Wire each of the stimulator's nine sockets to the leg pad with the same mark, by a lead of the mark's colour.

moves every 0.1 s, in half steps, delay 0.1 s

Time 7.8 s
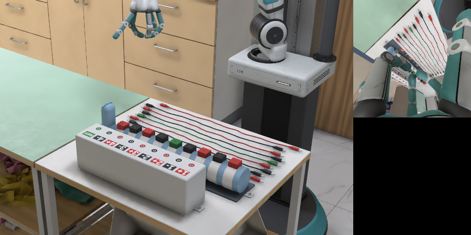C528 R474678730503597474580482443017t500483632i612463630m510514633r491514632l388463630e569599770

R502506499501512497500
R499514496503530493500
R499524491505552487500
R499534488505572482500
R500540486507584481500
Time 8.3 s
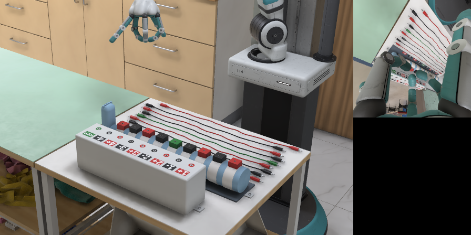C528 R474683728503597476552478417017t500483632i612463630m510514633r491514632l388463630e567599769

R500540486508590480500
R499540484508592480500
R499542484507592481500
R499542484508592483500
R500542486508594483500
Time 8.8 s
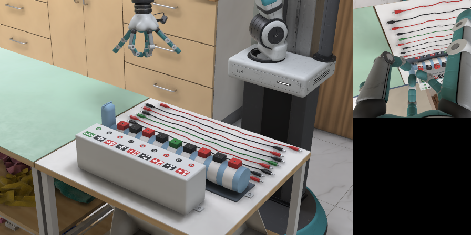C528 R473695723503598481467483407017t500483632i612463630m510514633r491514632l388463630e563601766

R500542486507594486500
R499542484507594486500
R499542484505594487500
R500542486505594487500
R500540486507594488500
